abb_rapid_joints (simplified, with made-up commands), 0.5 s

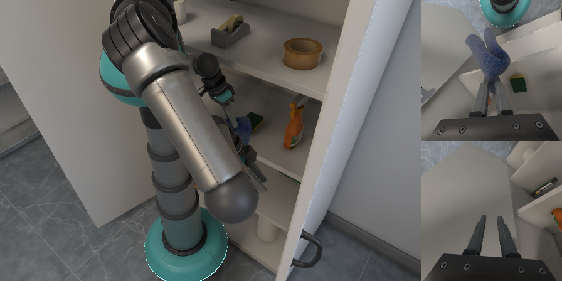R joints 35 46 -102 127 -6 -91 111, 264 -150 487, 55 -16 -82, 26 96 -2, 25. L joints -17 25 -39 137 -4 -93 74, 217 88 515, 32 -4 -95, -44 88 -18, 11. Torso joints 412. Camera 94 -660 1170, 4 72 -70, 99 -10 -4
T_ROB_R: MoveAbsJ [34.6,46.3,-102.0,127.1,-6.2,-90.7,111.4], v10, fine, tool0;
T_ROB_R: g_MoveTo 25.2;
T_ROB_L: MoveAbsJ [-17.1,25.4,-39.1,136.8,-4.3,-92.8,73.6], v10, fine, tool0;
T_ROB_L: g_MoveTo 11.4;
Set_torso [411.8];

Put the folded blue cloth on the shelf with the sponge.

T_ROB_R: MoveAbsJ [34.7,46.3,-102.0,127.2,-6.2,-90.8,111.4], v10, fine, tool0;
T_ROB_L: MoveAbsJ [-34.5,39.6,-26.7,139.0,-8.0,-75.8,87.3], v300, fine, tool0;
T_ROB_L: g_MoveTo 6.5;
